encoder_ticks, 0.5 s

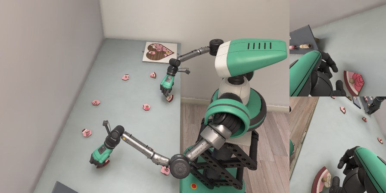R joints 78 64 -80 116 101 -56 -41, 418 -125 870, 1 0 -100, 9 100 0, 10, tips 18 29 106, 18 65 108, 7 44 74, -10 40 66, -21 40 59. L joints 43 44 -15 83 16 -88 56, 589 487 871, 1 0 -100, -57 -82 -1, 10, tips 18 -29 107, 18 -65 108, 6 -44 74, -10 -40 66, -22 -39 59. Torso joints 225. Base. Camera 158 959 1942, 26 -66 -70, -93 -37 0
2934,2778,1136,3372,3202,1415,1582,10,18,29,106,18,65,108,7,44,74,-10,40,66,-21,40,59,2533,2550,1881,2989,2229,1046,2690,10,18,-29,107,18,-65,108,6,-44,74,-10,-40,66,-22,-39,59,225,0,0,2048

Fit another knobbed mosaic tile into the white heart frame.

2899,2802,1126,3379,3191,1443,1552,10,18,29,106,18,65,108,7,44,74,-10,40,66,-22,40,59,2527,2525,1863,2973,2205,1066,2710,10,18,-29,106,18,-65,108,6,-44,74,-10,-41,66,-21,-38,59,225,0,0,2048
